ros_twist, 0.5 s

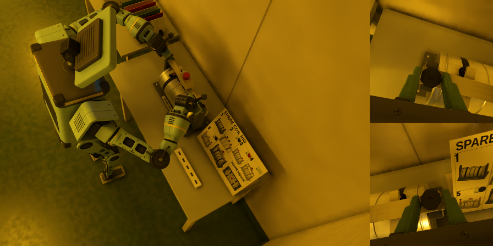R 566 -319 287, 64 1 -76, 1 -100 0, 38. L 567 66 288, 47 4 -88, 7 -100 0, 35. Base. Camera -57 -943 1826, 28 34 -90, 87 -48 9

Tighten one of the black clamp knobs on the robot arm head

right_twist: {linear: {x: 0.001, y: -0.001, z: -0.001}, angular: {x: -0.01, y: 0.14, z: 0.00}}
right_gripper: {position: 0.045}
left_twist: {linear: {x: 0.000, y: 0.001, z: -0.001}, angular: {x: -0.01, y: 0.12, z: 0.00}}
left_gripper: {position: 0.046}
cmd_vel: {linear: {x: 0.000, y: 0.000}, angular: {z: 0.000}}
